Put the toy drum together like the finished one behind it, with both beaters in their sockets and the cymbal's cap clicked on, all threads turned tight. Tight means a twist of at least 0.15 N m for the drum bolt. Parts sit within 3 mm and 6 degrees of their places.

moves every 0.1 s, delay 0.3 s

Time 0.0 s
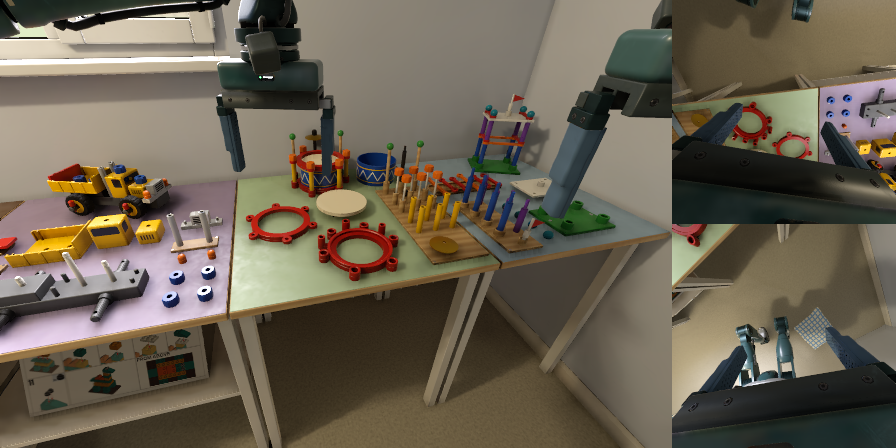C533 R560533303500600500599500489110e610493250 L480540344500600500400500510110e422497297 E506533

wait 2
L503501499500500498500
L507502498499499496500
L512504497498498493500
L517504496497498490500e496504502
L521504495496497487500e495504501
L525503493495495484500e493506502
L529501492494494481500e491509502
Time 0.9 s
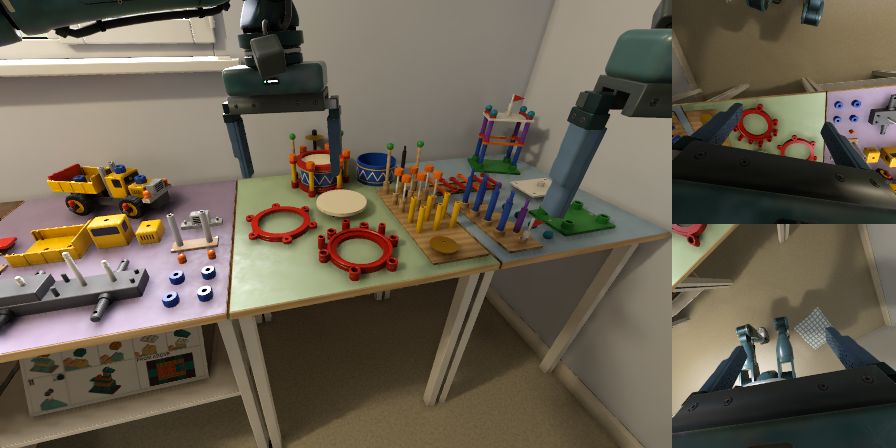C533 R560533303500600500599500489110e610493250 L484541343508600498401508508110e421498297 E506533

L533497490493493479500e491510503
L535493489490491477500e490511503
L536488489488488475500e488512503
L535483491486486474500e487513503
L534476492482485472500e487514503
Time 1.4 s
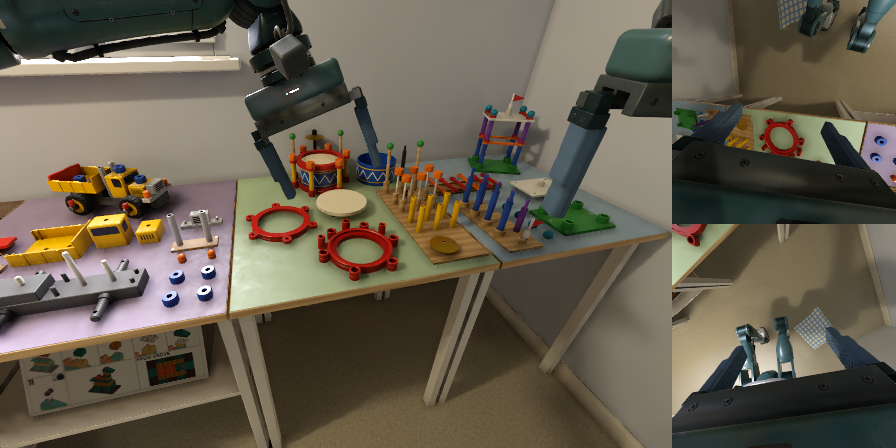C533 R560533303500600500599500489110e610493250 L499541338542590490409541494110e418502299 E506533

L531470495479483471500e486515502
L526464500476481470500e485516501
L519461506473480471500e484517500
L512459512470479471500e484519500
L503461520467478472500e484519500
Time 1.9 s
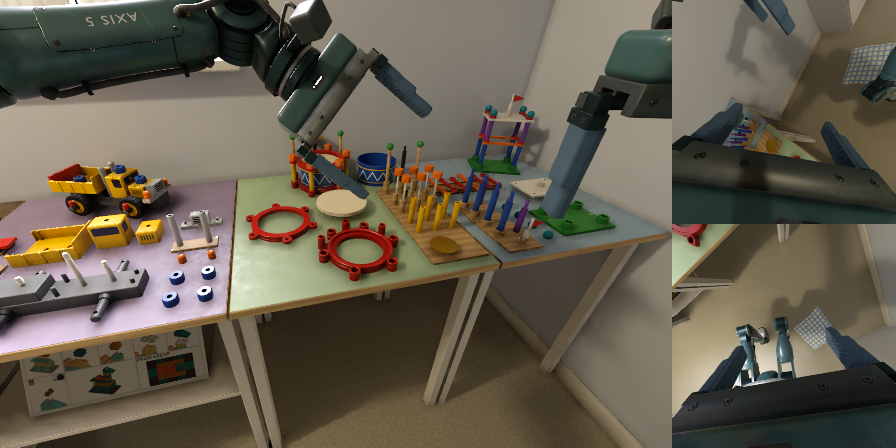C533 R560533303500600500599500489110e610493250 L517529335583554485446571454110e411509300 E506533

L494465527465477473500e483519498
L485471534462476473500e483519497
L477481539460476475500
L471492542458477476500
L465504541457477477500
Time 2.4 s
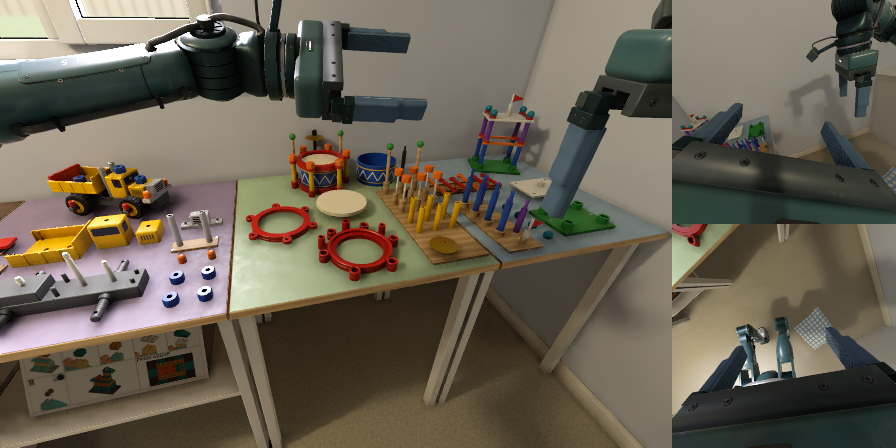C533 R560533303500600500599500489110e610493250 L519509345599501510509538408110e403518300 E506533

L460518539456477479500
L458530534455477482500e485517492
L457543528455477484500e486518492
L456554518455477486500
L457559507456478487500e486514489
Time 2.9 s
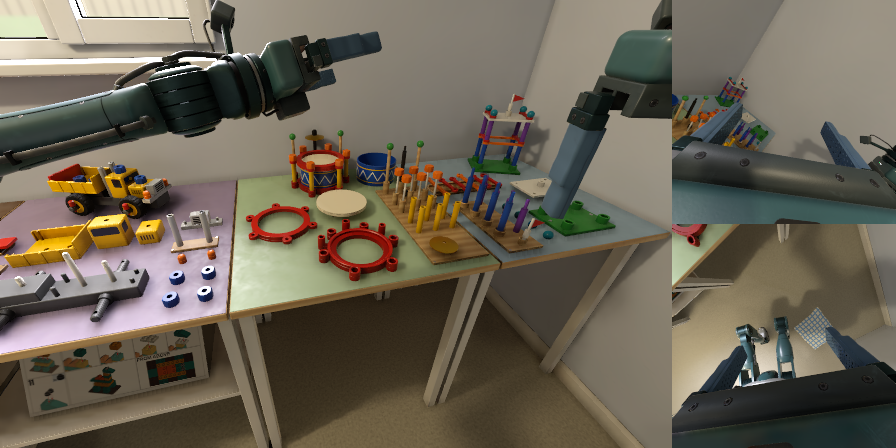C533 R560533303500600500599500489110e610493250 L501511366580489559547452426110e394528296 E506533

L459562496458479490500e487514489
L461565486459479494500e488511489
L462564476460480496500e490508489
L465559467463481498500e490509489
L467555460465482500500e489509488
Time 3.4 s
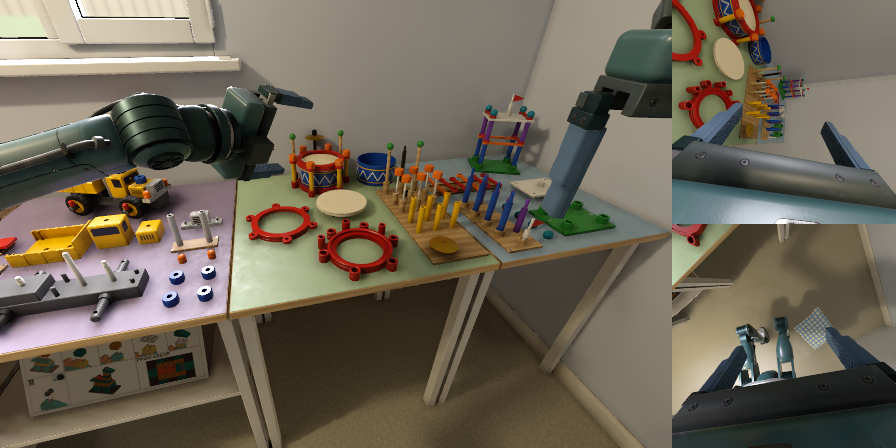C533 R560533303500600500599500489110e610493250 L478541370551533579544411509110e386536291 E506533

L469548455467484503500e490508489
L470542452469486504500e492508490
L472535451472487505500e493506491
L474528452474489507500e493505491
L476522454477491507500
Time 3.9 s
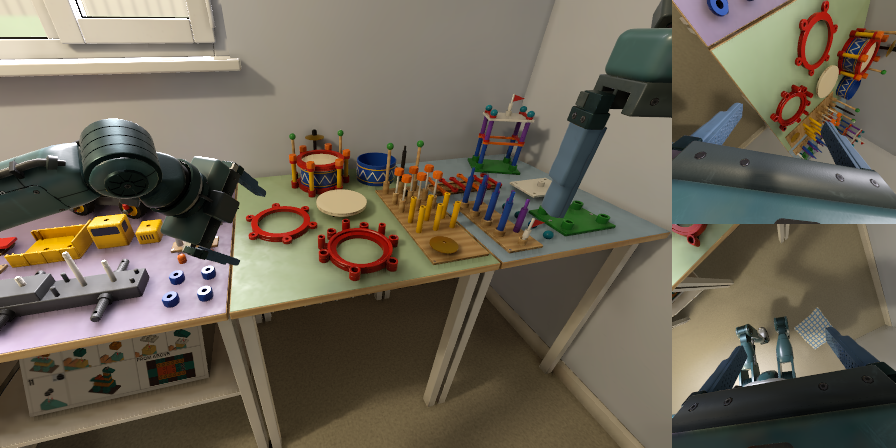C533 R560533303500600500599500489110e610493250 L459571349528579554528439574110e380541284 E506533

L478516458480492507500
L480512462482493507500
L483509467485495507500
L486506473488496506500e498503496
L488503479491497505500e500505498
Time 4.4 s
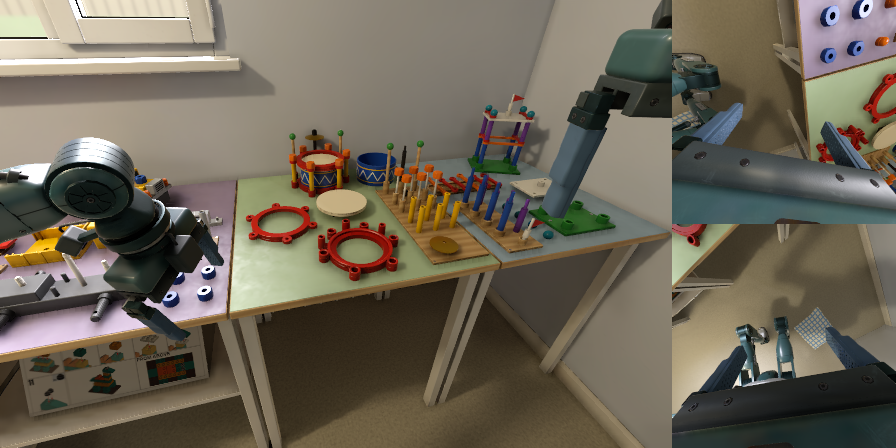C533 R560533303500600500599500489110e610493250 L446583324510598519516479597110e376544278 E506533

L491502484493498504500
L495501490495499502500
L498501496498499501500
L499500499
hold
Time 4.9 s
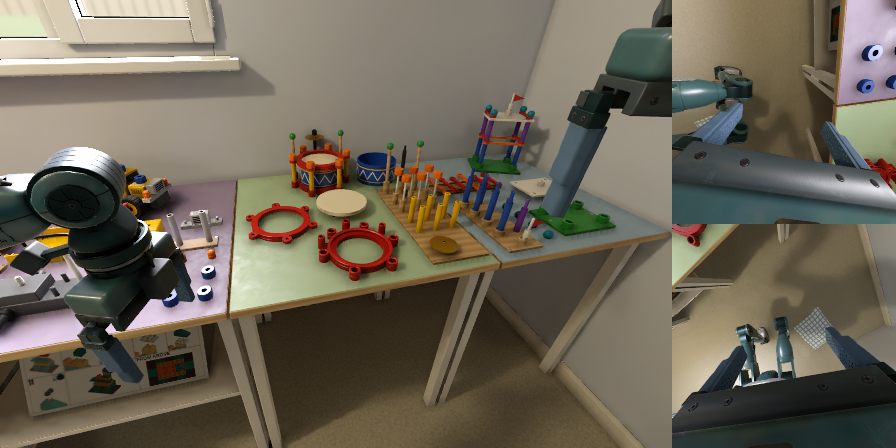C533 R560533303500600500599500489110e610493250 L440585311501600501511499599110e374545276 E506533

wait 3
R498501501500501501500
R493503502499502504500
R489505502499503507500
R485507503499505509500
R479508504498507512500
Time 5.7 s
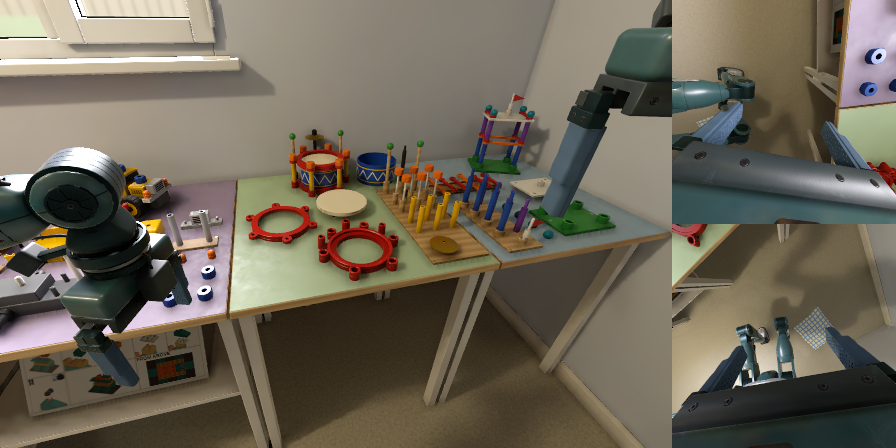C533 R559533303499600500599501489110e610493250 L439585311500600500510500599110e374545275 E506533

R475509505496510514500
R472508506495512517500e502506507
R468507507494514519500e503507507
R465505508492516521500e504510509
R463502510490519523500e504512510
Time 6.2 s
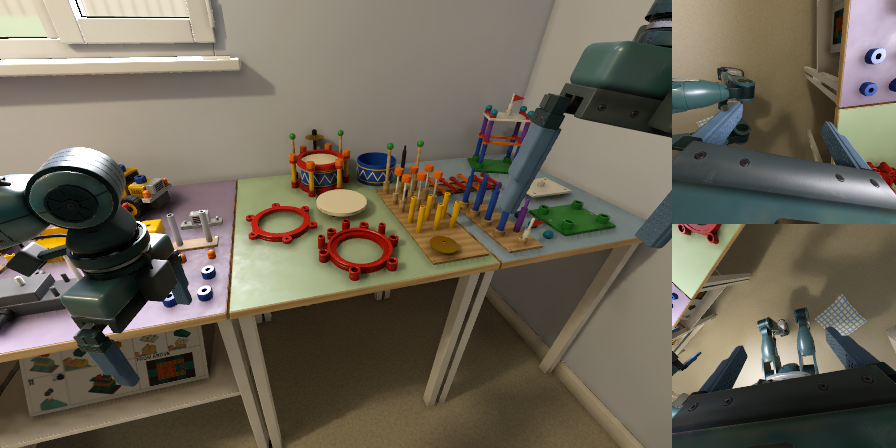C533 R550537305481598497596518477110e611496253 L439585311500600500510500599110e374545275 E506533

R462499513487522525500e505514510
R463496516484524527500e505515510
R465493520481527528500e505517510
R469490525477529528500
R475489532473531529500 L500500500
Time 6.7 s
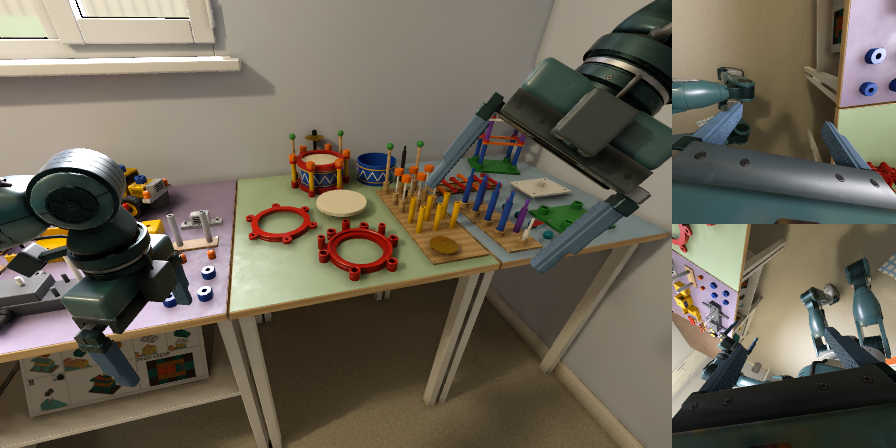C533 R531539310442582494569545443110e613502258 L439586311500600500510500599110e374545275 E506533

R483490538470533529500
R490493544467535530500
R496497546464535530500
R502501545461534530500
R507507544459534530500
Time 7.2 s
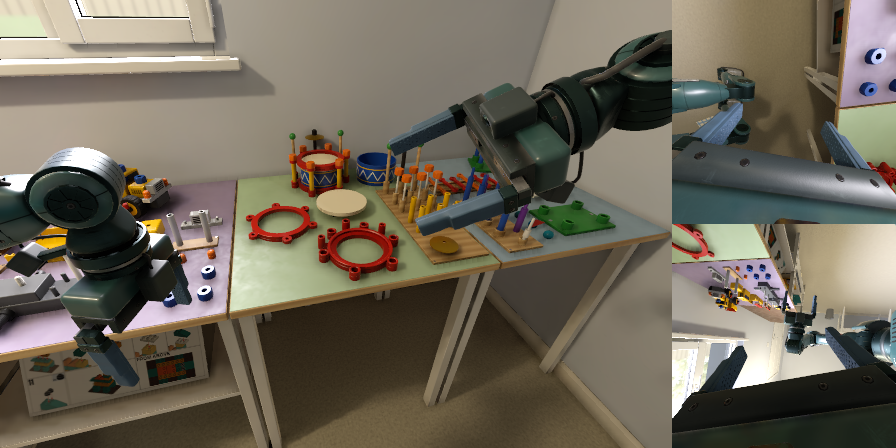C533 R515534324409541509503527404110e615511264 L439585311500600500510500599110e374545275 E506533

R512515543457534530500
R518527540456534529500
R523537534455534529500
R524544527454534529500
R517544516453532530500
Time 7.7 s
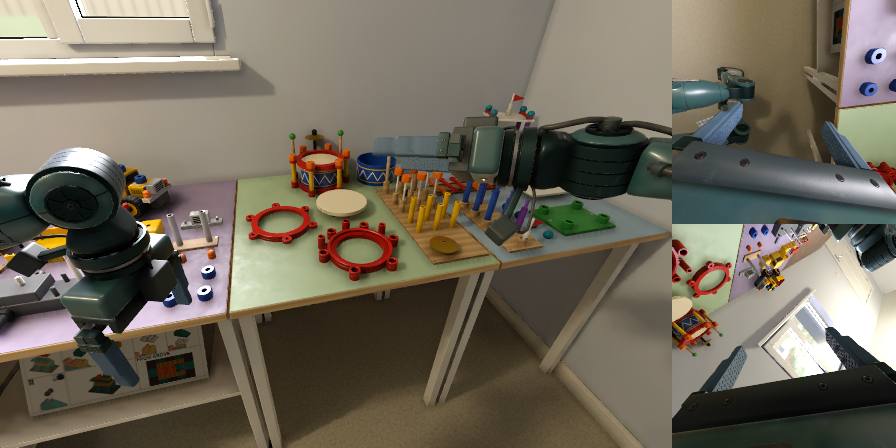C533 R517536348414513550452445431110e617521269 L439585311500600500510500599110e374545275 E506533

R510543505452532530500
R510542498454532527500
R516538495460532522500e496514508
R520536491464532517500e496513507
R521535485465531513500e495511507
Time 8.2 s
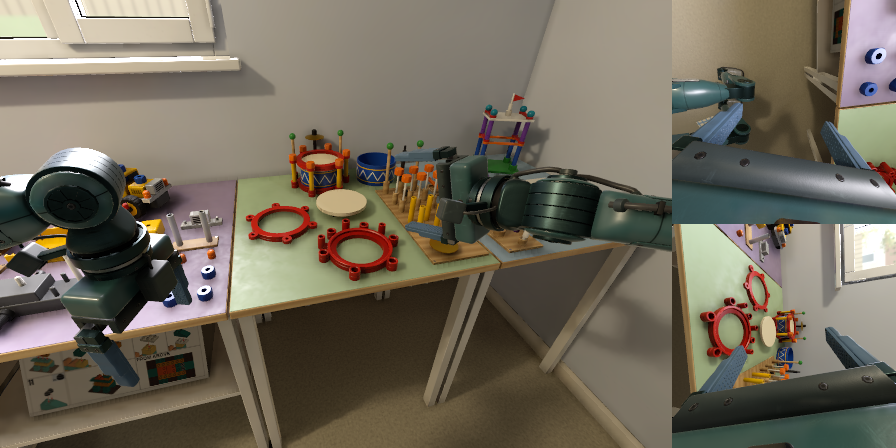C533 R527559360445533576485406530110e616532273 L439585311500600500510500599110e374545275 E506533

R518531479468529510500e497508505
R516528474470527508500e498509504
R515525470472525506500e497511504
R513522467473524504500e498509503
R512518466475522502500e496508504
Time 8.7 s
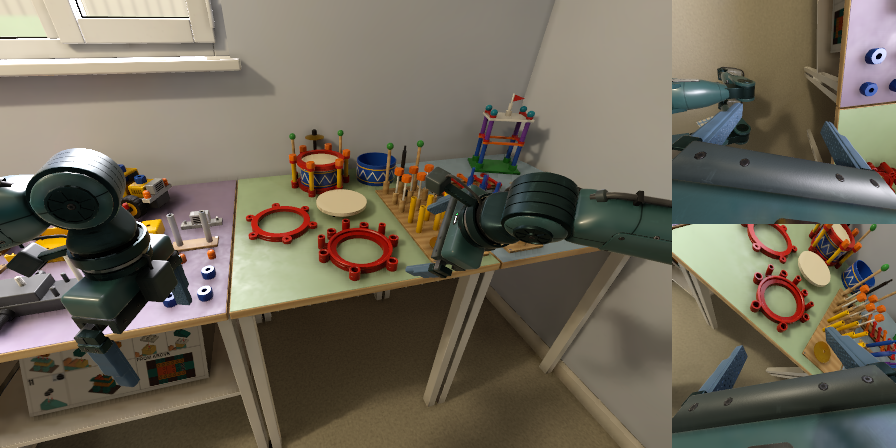C533 R536578353472571565544449574110e614538277 L439586311500600500510500599110e374545275 E506533

R510513467477520500500e497507504
R509510468479517499500e496508504
R509506470482514498500e497505503
R508504473484512497500e498506502
R507502477486510497500e498507502
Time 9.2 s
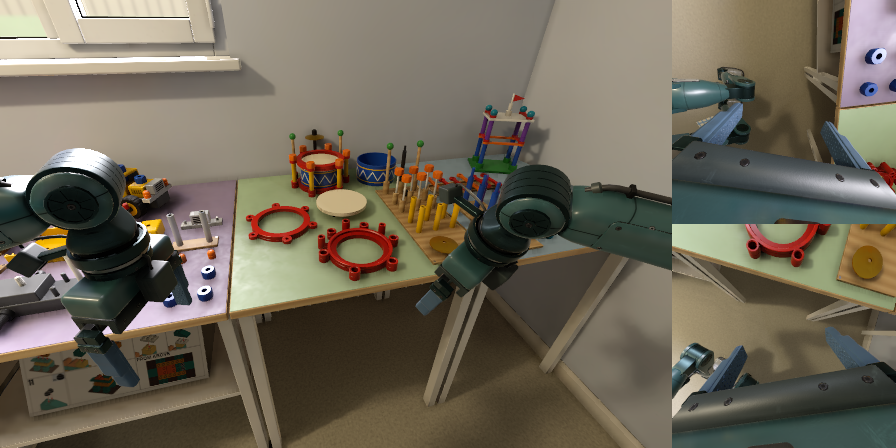C533 R543589336489594533577487562110e613543278 L439586311500600500510500599110e374545275 E506533

R506501480489509497500e499504501
R505500484491507498500e499502501
R503499488493504498500e498502502
R502499493496502498500
R501500496498501499500
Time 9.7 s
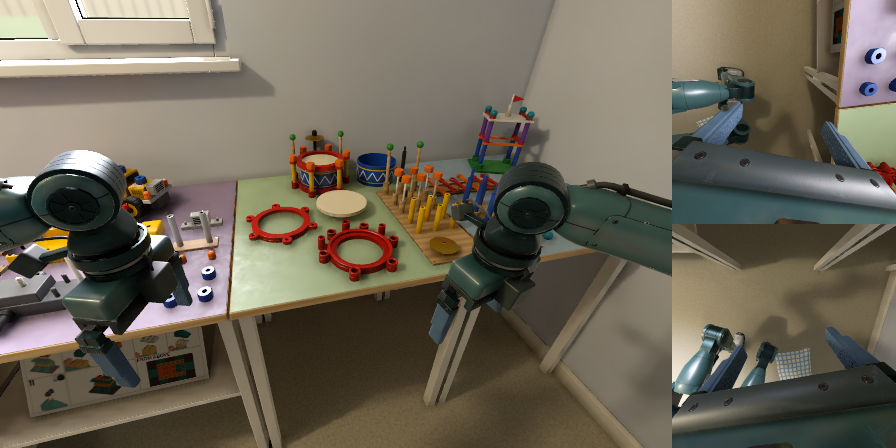C533 R547591322498600507589499545110e612547279 L439586311500600500510500599110e374545275 E506533

hold
hold
hold
R500499500 L500499500
R500494500e500495500 L500494500e500494500
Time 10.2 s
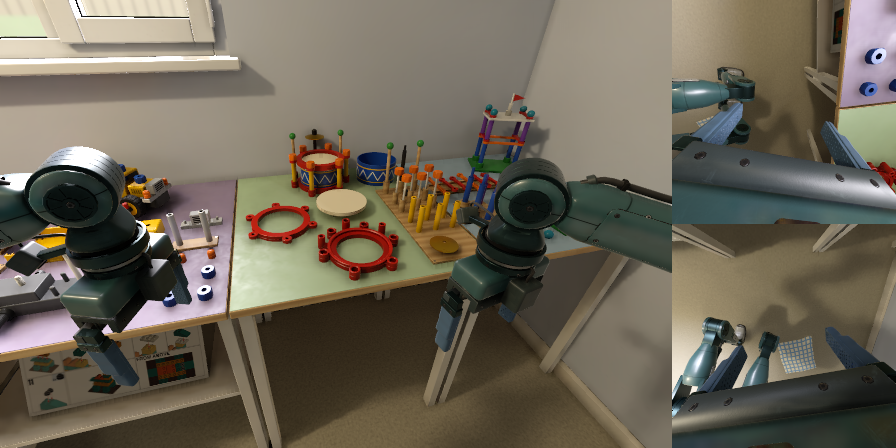C533 R548590318500600500591500541110e611546280 L439585311500600500510500599110e374545275 E506533

R500487500e500488500 L500487500e500486500
R500480500e500483500 L500481500e500482500
R500476500e499479501 L500477500e501480501
R499478500e500479500 L500478500e501480501
R500479500e500479500 L500478500e500480500
R500479500e500479500 L500479500e500479500
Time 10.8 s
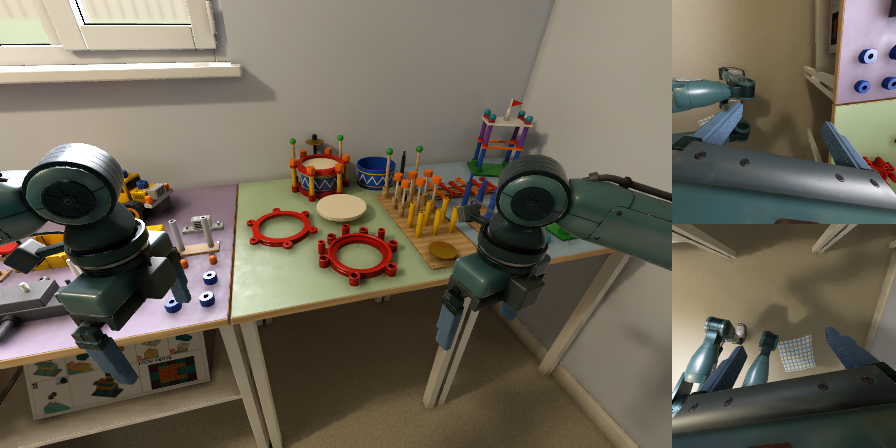C533 R549589318500600500591500541110e611547280 L439584311500600500510500599110e374545276 E506533

R500479500e500478500 L500480500e500478500
R500480500e500479500 L500480500e500479500
R500481500e500480500 L500480500e500480500
R500481500e500481500 L500481500e500481500
R500483500e500483500 L500483500e500482500
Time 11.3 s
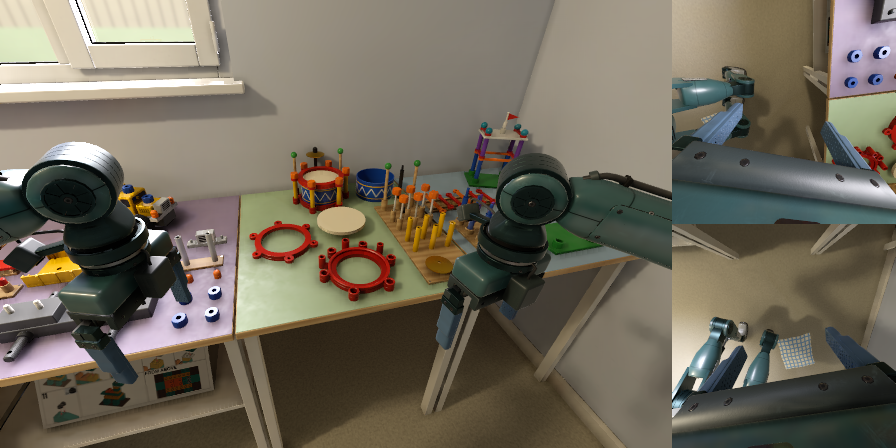C533 R548589318500600500591500541110e611547280 L439584311500600500510500599110e374546276 E506533

R500484501e500484500 L500483500e500483500
R500486500e500485500 L500486500e500484499
R500492500e500488499 L500492500e499487500
hold
hold
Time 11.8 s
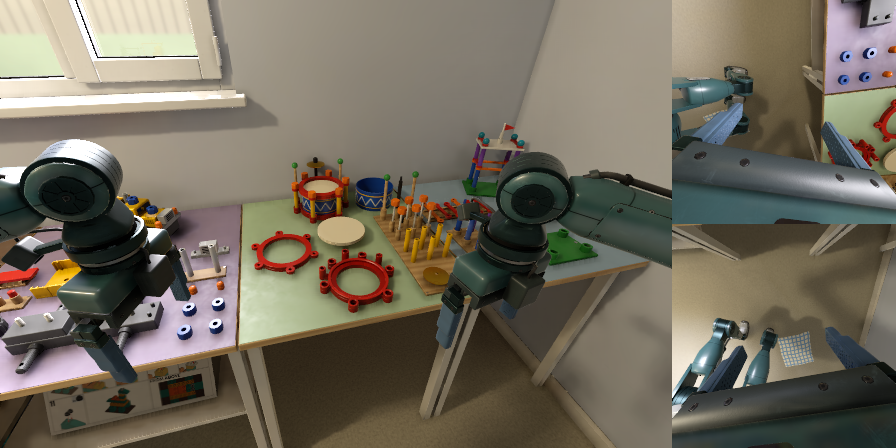C533 R548589318500600500591500541110e611547280 L439584311500600500510500599110e374545276 E506533

hold
hold
hold
B502499501
B509495505
B518489511
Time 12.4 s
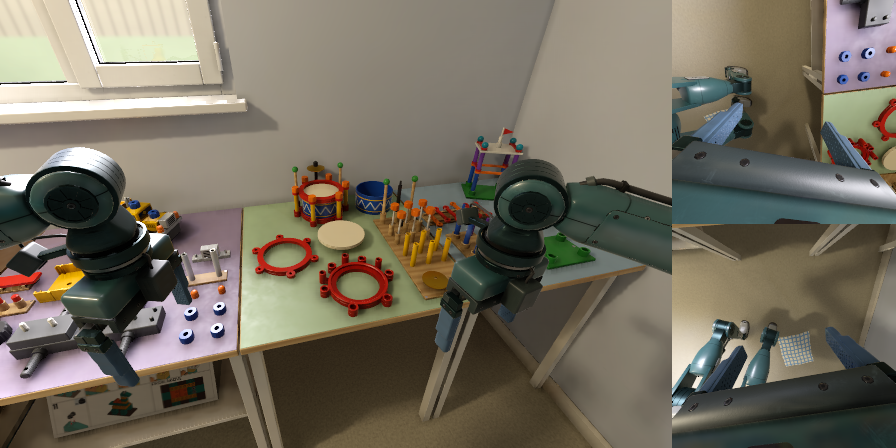C533 R548591318500600500591500541110e611547280 L439585311500600500510500599110e374545275 E506533

B527484516
B534480521
B541477525
B547473528
B552471531
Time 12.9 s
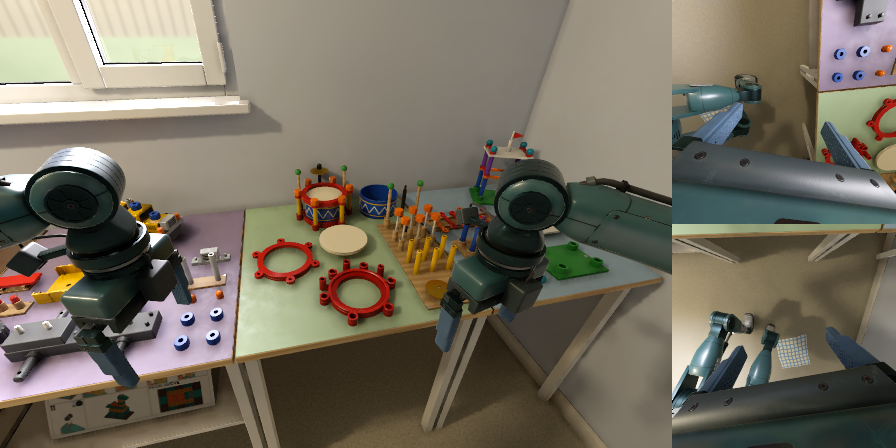C533 R548590318500600500591500541110e611547280 L439585311500600500510500599110e374545276 E506533

B556469534
B559467535
B560466536
B559467535
B557469534
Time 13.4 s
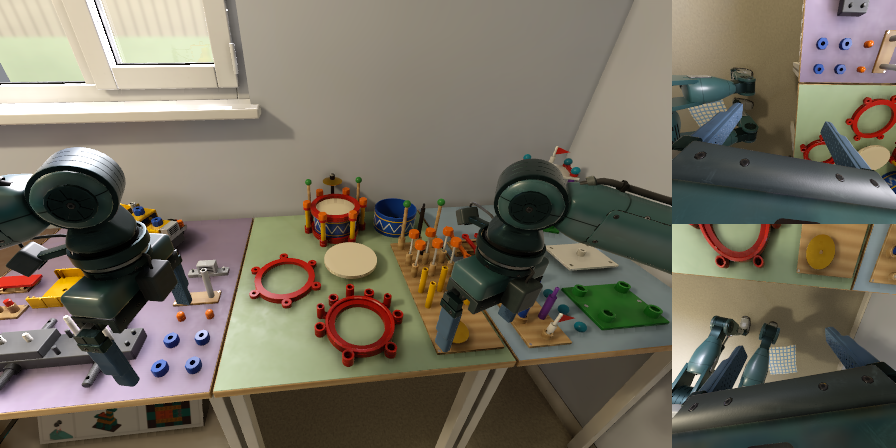C533 R548590318500600500591500541110e610547275 L439585311500600500510500599110e373545274 E506533

B554470532
B549472530
L500500500 B543476526
B537479522
B528484517
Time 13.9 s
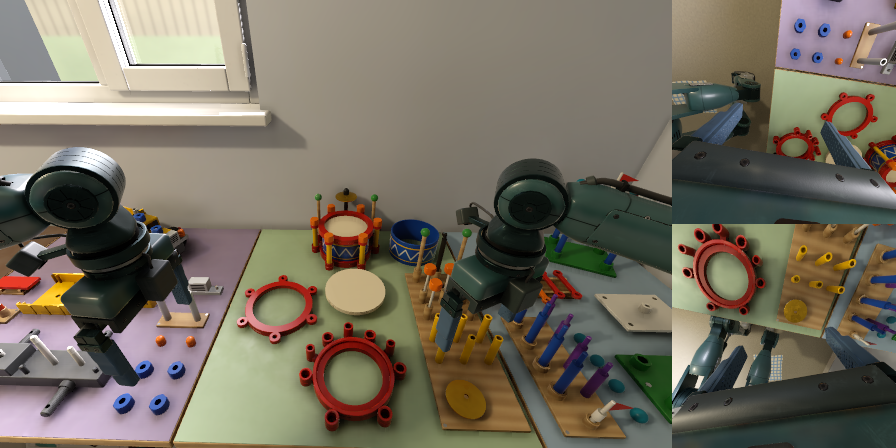C533 R548591318500600500591500541110e610547276 L439585310500600500510500599110e373545274 E506533

B520488513
B511493507
R499499499
hold
hold
